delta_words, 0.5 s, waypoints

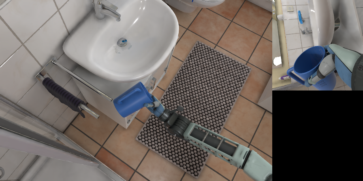R 39 884 314, -80 -59 12, -25 51 82, 81, tips 12 -13 102, 18 94 101, 4 93 104, -10 90 102, -23 89 84. Camera 1746, 2 93 36, 100 -2 0

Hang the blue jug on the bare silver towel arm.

R left 23 down 103 away 5 tipaway 7 ccw 14 tipright 1 close 2t497531502i500475505m500481502r500487503l500500500
